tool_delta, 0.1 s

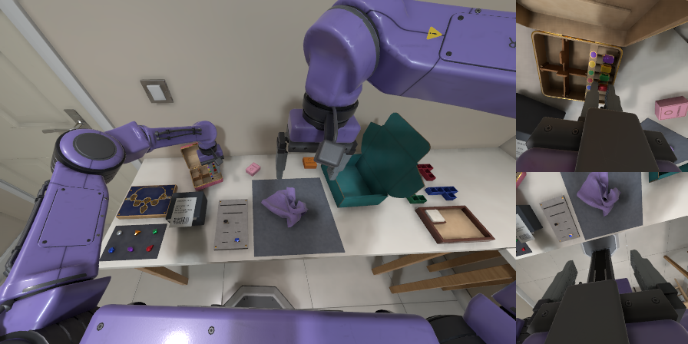R 96 265 219, 0 100 0, 100 0 -3, 94. L -194 597 498, 0 100 0, 91 0 42, 15. Base. Camera 645, 0 78 63, 100 0 0

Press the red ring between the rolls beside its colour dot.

R500500500 L500500508500500500485 B500500500
